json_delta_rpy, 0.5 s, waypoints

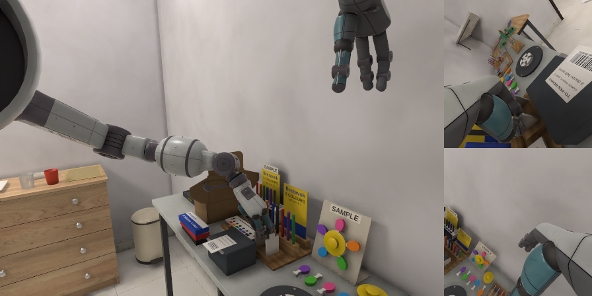R 601 -415 546, 0 0 -100, 100 0 0, 119, tips 21 -14 152, 30 130 154, 6 130 155. L 688 -95 75, 34 -6 -94, 19 98 1, 5, tips 22 -44 153, 30 -69 155, 6 -69 155. Base. Camera 77 -639 542, 63 75 -21, 76 -65 -4

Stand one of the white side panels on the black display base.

{"right": {"position": {"x": 0.1, "y": 0.0, "z": -0.1}}, "left": {"grip": 0.00, "thumb": {"thumb_x": 0.9, "thumb_y": -15.3, "thumb_z": -5.4}, "index": {"index_x": 0.1, "index_y": 11.4, "index_z": -4.6}, "middle": {"middle_x": -0.1, "middle_y": 5.3, "middle_z": -2.7}}, "base": {"forward": 0.0, "left": 0.1, "turn_left": 0.0}}
